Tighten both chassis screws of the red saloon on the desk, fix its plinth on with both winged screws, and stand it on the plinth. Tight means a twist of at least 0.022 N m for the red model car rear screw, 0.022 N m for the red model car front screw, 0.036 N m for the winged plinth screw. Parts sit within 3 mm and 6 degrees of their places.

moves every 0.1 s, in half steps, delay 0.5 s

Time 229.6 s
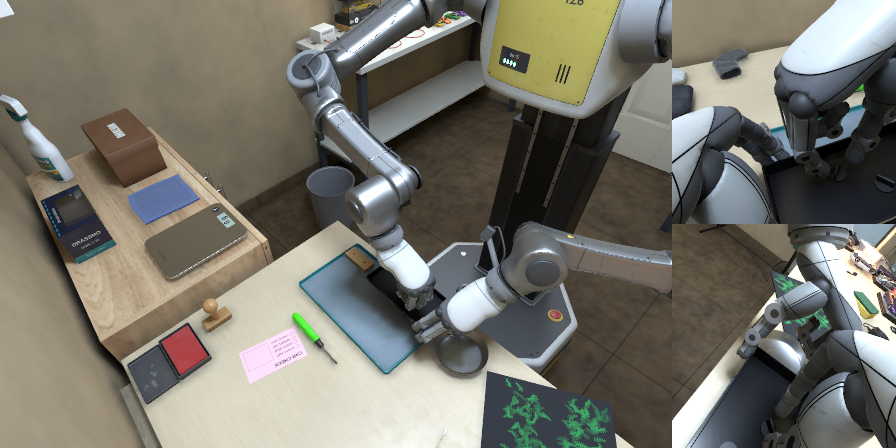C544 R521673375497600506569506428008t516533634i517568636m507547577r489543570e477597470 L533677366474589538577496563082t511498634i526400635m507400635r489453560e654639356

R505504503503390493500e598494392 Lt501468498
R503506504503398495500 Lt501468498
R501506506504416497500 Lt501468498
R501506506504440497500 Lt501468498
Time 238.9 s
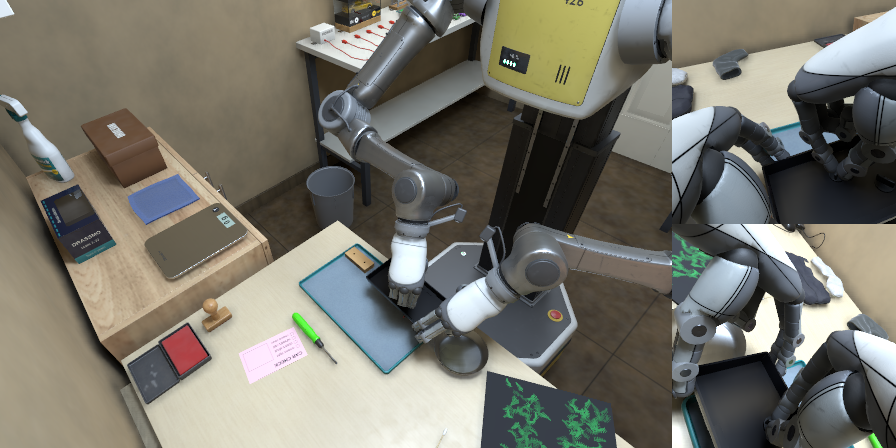C544 R521675375499600506472505404000t518544633i518559635m507548571r489545561e492626478 L533677366474589538577496563082t511498634i526400635m507400635r489453560e654639356

R498498502503402493500t499491501i499508501m500499506r500499506 Lt502469498
R498498502502396491500t499492501m500500506r500499506 Lt502468498
R498496500500398490500i499503500m500500502r500500504 Lt502468498
R496496501501400492500i499501500m500500502e487408429 Lt502468498
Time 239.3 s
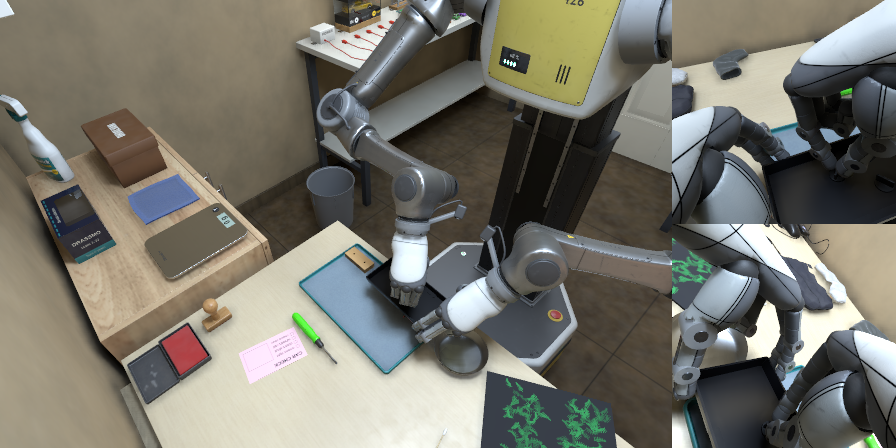C544 R521673375498600506482505402000t517543633i518560635m507548572r489545563e489622478 L533677366474589538577496563082t511498634i526400635m507400635r489453560e654639356

R498496500501402492500t500499500r500500501 Lt502469498
R502494500502398491500r500500501 Lt502469498
R504494501502394491500 Lt502469498
R506496501504392491500 Lt502468498
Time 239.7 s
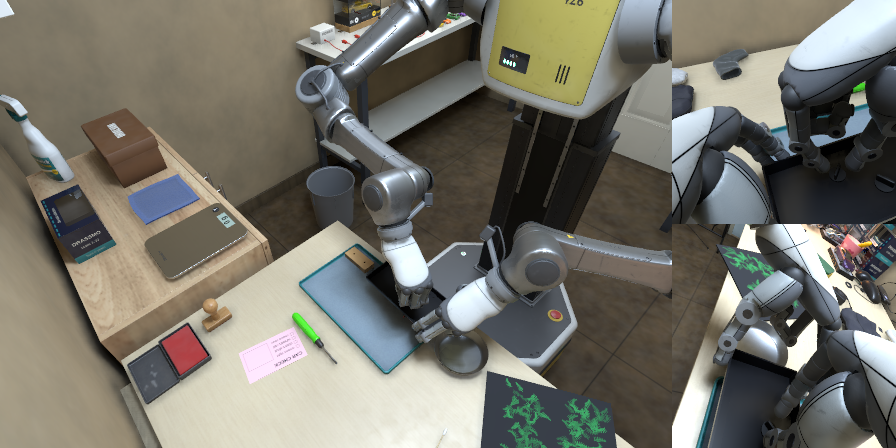C544 R521673375498600507540507409005t516535634i517567636m507547578r489544569e479606475 L533677366474589538577496563082t511498634i526400635m507400635r489453560e654639356

R505500503504390491500 Lt502468498
R505502503503390493500 Lt502468498
R505504505503394493500e598492401 Lt502469498
R503506506503408495500 Lt502469498
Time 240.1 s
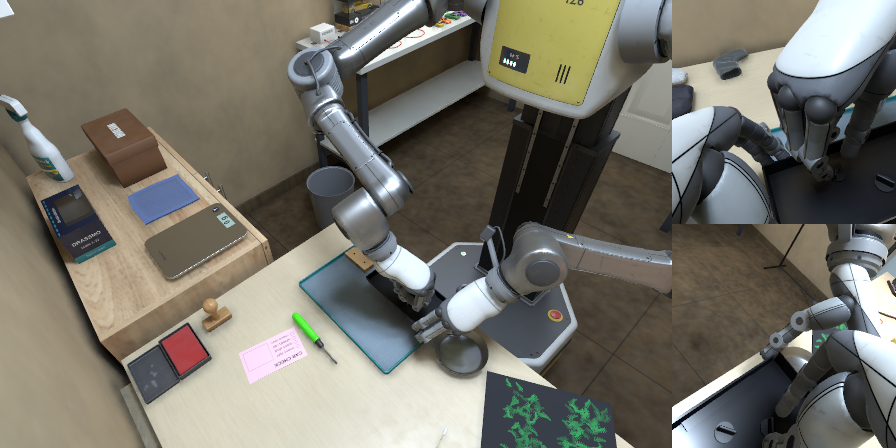C544 R520673374498600506594504466008t516533634i516568636m507547580r489544571e483594456 L533677366474589538577496563082t511498634i526400635m507400635r489453560e654639356

R501506506504428497500 Lt502469498
R501504506504458499500 Lt502469498
Lt502469498
Lt502469498
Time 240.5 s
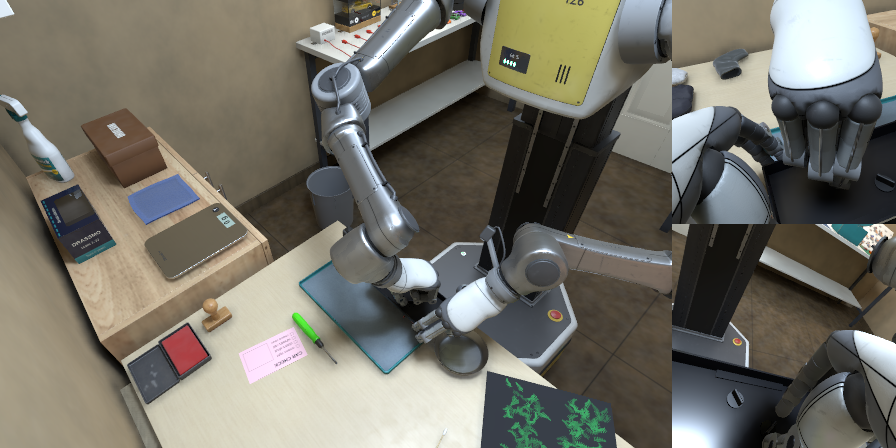C544 R521673374500600505591498541008t516533634i516568636m507547580r489544571e499594437 L533677366474589538577496563082t511498634i526400635m507400635r489453560e654639356

Lt502469498
R501498504498502502500t500502500i500498500 Lt502468498
R501500504498514502500t501505500i501494500 Lt502468498
R501502504498528502500 Lt502469498
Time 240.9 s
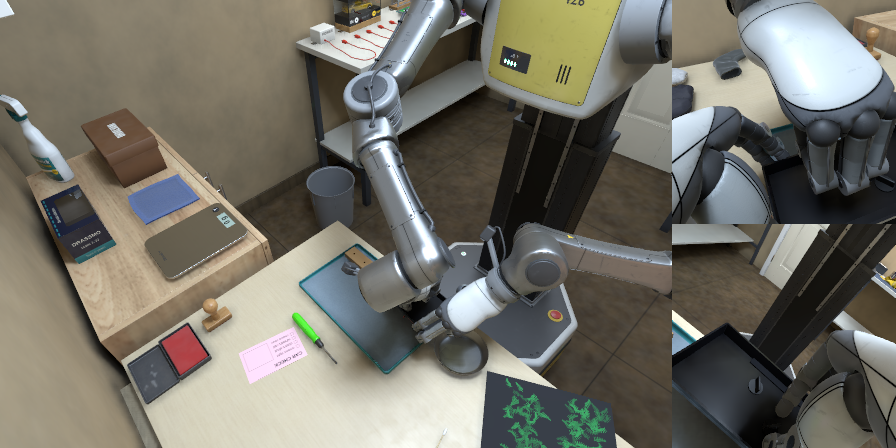C544 R522675375500600507566494575008t516533634i516568636m507547580r489544571e509594429 L533677366474589538577496563082t511498634i526400635m507400635r489453560e654639356

R499502504498552502500t501505500i501494500e461504530 Lt502469498
R499500504499572504500t501504500i501494500 Lt502469498
R499498504499584504500t500502500i500499500 Lt502469498
R499498504497586505500t500503499i500496498 Lt502469498
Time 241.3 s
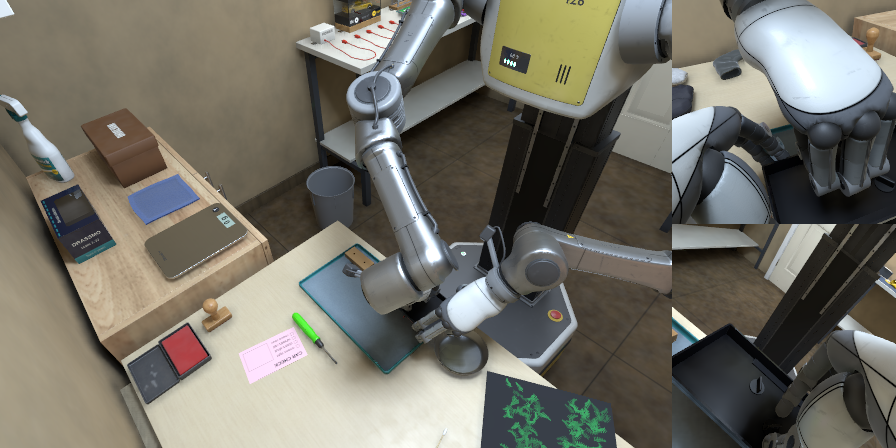C544 R521675375499600507567496574007t516534634i516567636m507547580r489544571e508594430 L533677366474589538577496563082t511498634i526400635m507400635r489453560e654639356

R499498504497586505500t501507497i501493497m500500497r500500497e433504579 Lt502468498
R499498504497586505500t501510496i502489495 Lt502468498
R498496502496586503500t500509497i501491497m500500496r500500497 Lt502469498
R499498504496586503500t500507498i501491497m500500497r500500497 Lt502469498
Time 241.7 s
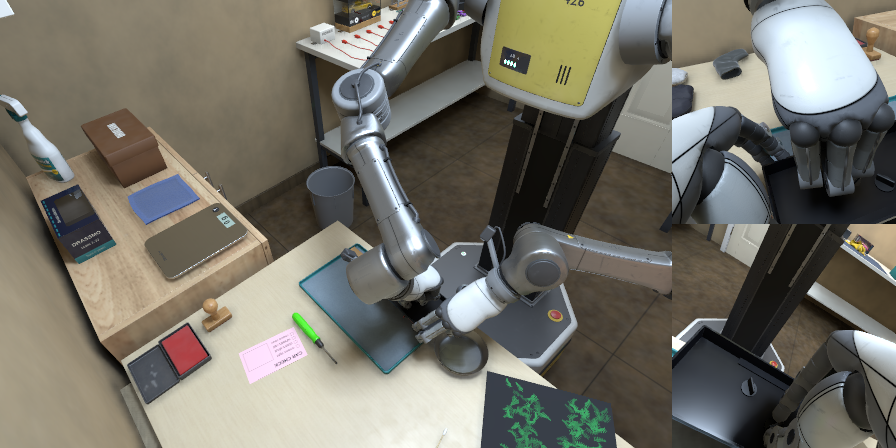C544 R521675375498600507591498542000t517539635i518561636m507547580r489544571e497595440 L533677366474589538577496563082t511498634i526400635m507400635r489453560e654640356

R499498504497586505500t500507498m500500497r500500497e459488565 Lt502469498
R499498504497584505500t500506498m500500497r500500497 Lt502469498
R501498506497584505500t500506498m500500497r500501497e480520559 Lt502469498
R503498506497584505500t500507498i502490497m500500497r500501497 Lt502469498
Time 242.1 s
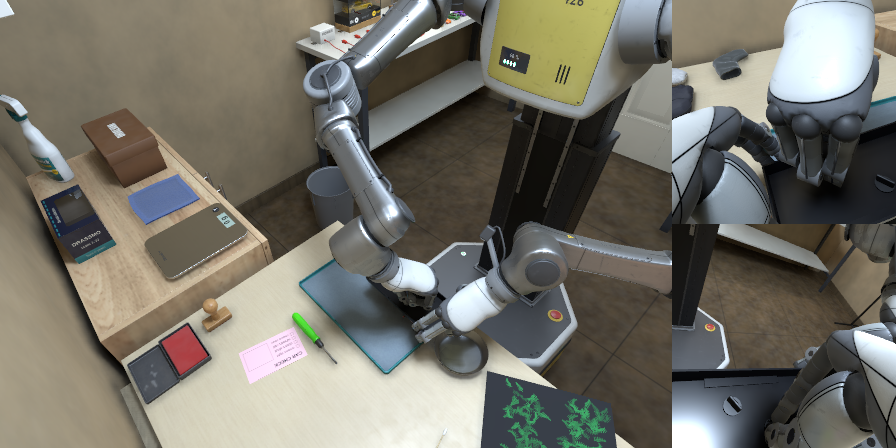C544 R521675375498600507598503482000t517542633i518558634m507547577r489544569e484596455 L533677366474589538577496563082t511498634i526400635m507400635r489453560e654639356

R503498504495580505500t500507498m500500497r500501497 Lt502469498
R501496504495568505500t500507498m500500497r500501497 Lt502468498
R501498504496542503500t500508497m500501497 Lt502468498
Rt500509497i501490496r500501499 Lt502468498
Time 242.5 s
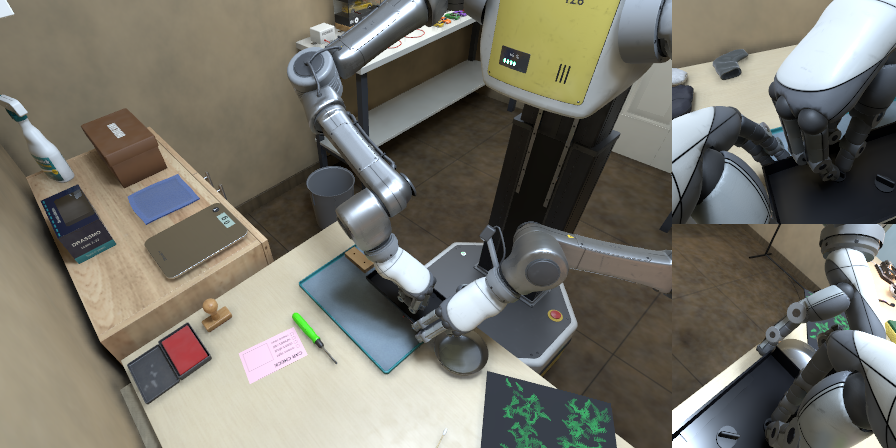C544 R521675375498600507570506429000t517543633i518558635m507547573r489544565e477596468 L533677366474589538577496563082t511498634i526400635m507400635r489453560e654639356

Rt500508497r500501499 Lt502468498
Rt500508498m500501499 Lt502469498
R500498502t500508497 Lt502468498
Rt500508497 Lt502468498
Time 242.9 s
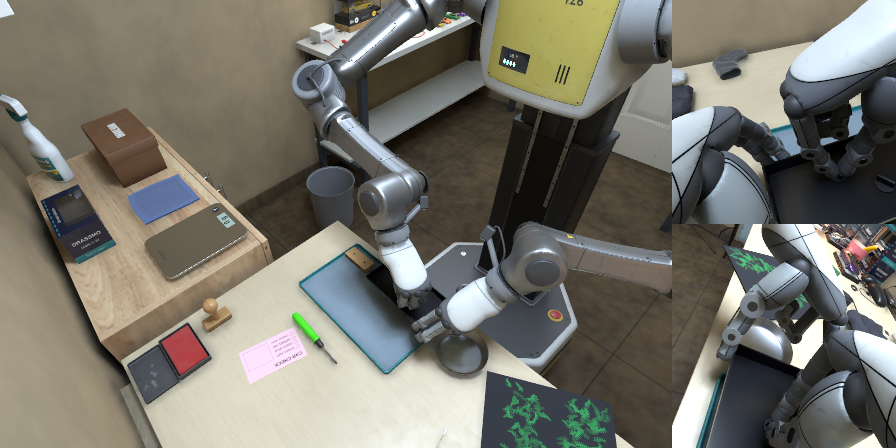C544 R521675375499600506526506404000t517543633i518557635m507547570r489545561e480609477 L533677366474589538577496563082t511498634i526400635m507400635r489453560e654639356

Rt500508497 Lt502468498
R502498502t500508497 Lt502468498
Rt500508497 Lt502468498
Rt500508497 Lt502468498
